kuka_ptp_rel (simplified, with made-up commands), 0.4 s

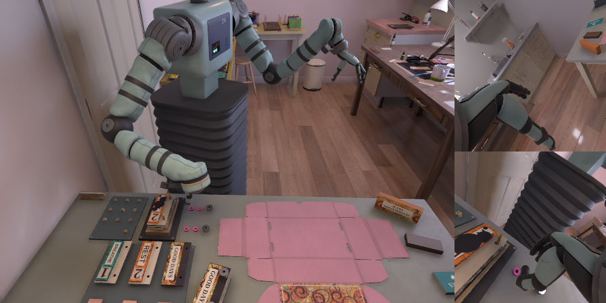R joints -22 42 7 100 121 -132 -59, 129 -409 873, -19 -7 -98, -32 95 -1, 15, tips 14 20 91, 14 58 92, 5 37 62. L joints 37 -1 6 104 41 -128 49, 525 183 1116, 0 0 -100, -100 0 0, 81, tips 13 10 103, 18 -89 104, 3 -90 105. Torso joints 402. Base. Camera 527 -976 1519, -34 75 -57, 92 40 -3

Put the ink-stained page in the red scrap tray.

R: PTP_REL {A1 -14.61, A2 -9.27, A3 23.24, A4 6.79, A5 -0.65, A6 15.54, A7 7.79}
R: GRIP(14.6)
L: PTP_REL {A1 0.10, A2 0.02, A3 0.12, A4 -0.04, A5 0.09, A6 -0.09, A7 -0.02}
